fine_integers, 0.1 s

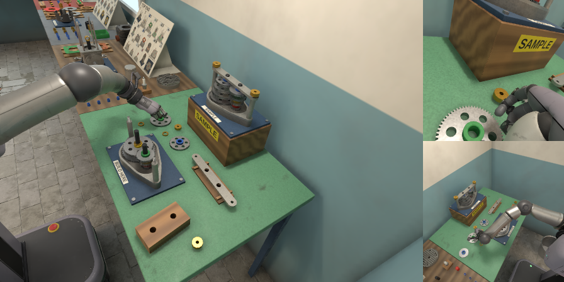R 601 78 39, 38 24 -89, 51 -86 -1, 23, tips 14 15 90, 13 64 91, 5 36 62, -9 34 55. Base. Camera 301 -685 636, 46 59 -67, 84 -54 10
60086,7753,3884,-28271,-7779,-6711,2278,1359,1500,9017,1339,6428,9104,520,3646,6224,-880,3373,5507,0,0,0

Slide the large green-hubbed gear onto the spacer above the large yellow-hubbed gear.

60090,7729,3890,-28274,-7777,-6711,2261,1354,1493,9020,1323,6402,9067,522,3648,6235,-882,3361,5440,19,-9,-1
